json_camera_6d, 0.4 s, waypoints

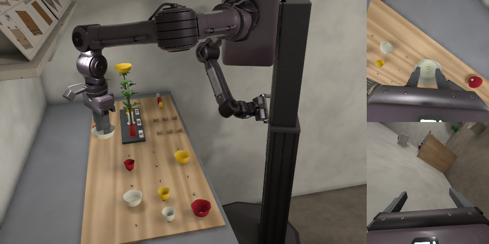R 458 -68 1646, 92 -4 39, 12 98 -17, 110. L -249 23 1046, 4 89 46, -66 -32 68, 39. Base. Camera 1552, -4 -89 -46
{"right": {"position": [0.458, -0.068, 1.646], "rotation": [0.372, -0.205, -0.905, 0.120, 0.978, -0.172], "gripper": 0.110}, "left": {"position": [-0.249, 0.023, 1.046], "rotation": [-0.753, 0.330, -0.570, -0.657, -0.324, 0.681], "gripper": 0.039}, "base": [0.000, 0.000, 0.000]}

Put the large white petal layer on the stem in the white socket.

{"right": {"position": [0.458, -0.068, 1.646], "rotation": [0.372, -0.205, -0.905, 0.120, 0.978, -0.172], "gripper": 0.110}, "left": {"position": [-0.258, -0.060, 1.109], "rotation": [-0.753, 0.331, -0.569, -0.657, -0.326, 0.680], "gripper": 0.041}, "base": [0.000, 0.000, 0.000]}
